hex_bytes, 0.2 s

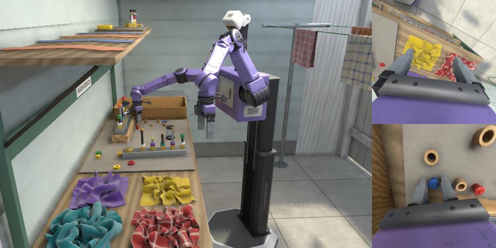R -343 718 2081, 0 100 0, 43 0 -90, 33. L 80 458 1199, 0 100 0, 28 0 -96, 94. Base. Camera 749, 0 33 94, 100 0 0

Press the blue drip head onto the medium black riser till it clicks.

800800800800800800FF4800800800800800800000800800800
